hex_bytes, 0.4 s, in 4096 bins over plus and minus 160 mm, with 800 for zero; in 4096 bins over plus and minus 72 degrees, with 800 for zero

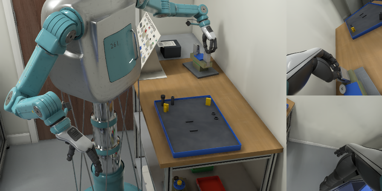R -195 795 893, 0 100 0, 86 0 -51, 96, tips 15 -12 123, 21 106 124, 4 106 125. L 361 880 1934, 0 100 0, -58 0 81, 14, tips 15 -32 124, 24 -61 125, 6 -62 125. Base. Camera 1888, 0 52 85, 100 1 0

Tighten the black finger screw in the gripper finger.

8008008008008008000008008008008008008008008008008038008087FF805589D357F98FC85081577C82580377A836800800800
